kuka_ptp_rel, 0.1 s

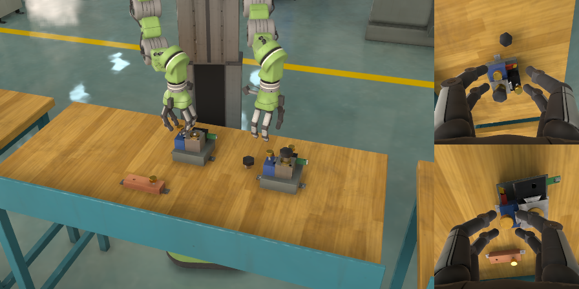R joints -24 -21 43 92 118 150 75, 379 -67 115, -1 0 -100, 40 92 0, 32, tips 19 -24 147, 18 24 146, -18 23 146, -18 -23 146. L joints 5 -26 86 45 50 -134 16, 476 232 173, 0 0 -100, -88 48 0, 64, tips 19 40 147, 18 -40 147, -18 -40 147, -18 40 147. Torso joints 843. Base. Camera 1732 171 991, -82 -7 -57, -7 100 -2

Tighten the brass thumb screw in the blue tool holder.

R: PTP_REL {A1 -0.10, A2 -1.07, A3 1.94, A4 -1.30, A5 1.46, A6 -1.46, A7 -11.06}
R: GRIP(32.3)
L: GRIP(64.1)
